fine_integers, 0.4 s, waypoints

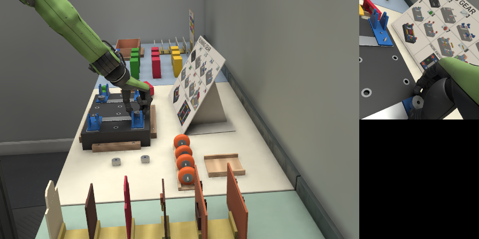R 230 -517 84, 2 -1 -100, 98 -21 2, 27, tips 15 26 125, 24 69 125, 6 68 125, -10 41 66. Base. Camera -662 -1340 566, 74 54 -39, 58 -81 -3
23036,-51655,8385,24258,19595,145,2712,1522,2633,12461,2352,6864,12512,600,6826,12507,-989,4055,6566,0,0,0

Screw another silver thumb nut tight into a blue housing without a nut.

23171,-51741,8263,24296,19585,50,1947,1511,2827,12459,2351,6211,12513,599,6015,12511,-991,4055,6576,-22,0,-1
